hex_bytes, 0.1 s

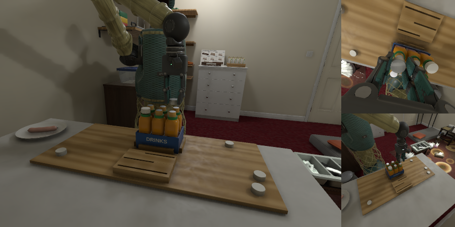R 17 148 620, 1 100 0, -97 1 23, 32. Camera 373, 1 32 95, 100 -3 0

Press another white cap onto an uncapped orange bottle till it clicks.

800800800800800800FFF
